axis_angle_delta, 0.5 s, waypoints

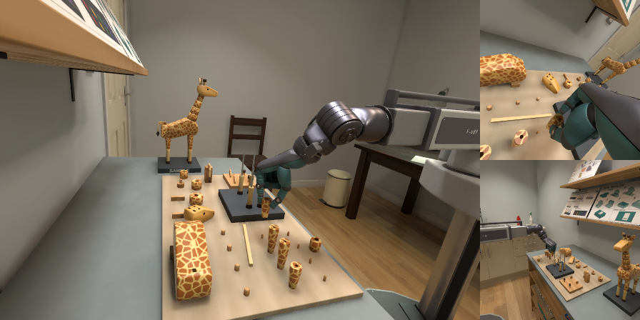R 680 222 107, 5 8 -100, 87 -49 1, 2, tips 15 32 122, 16 64 123, 7 33 77, -8 29 70, -17 30 62. Camera 732 745 354, 4 -96 -28, -99 -7 10

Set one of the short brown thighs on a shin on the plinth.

position: 1.9 -6.0 8.4; rotation: -0.53 -0.84 -0.15 1.6; gripper: 0.0; thumb: 0.0 0.6 -0.1; index: 0.1 -0.5 -0.1; middle: 0.0 0.0 -0.1; ring: 0.0 0.0 -0.2; little: 0.1 0.0 0.1
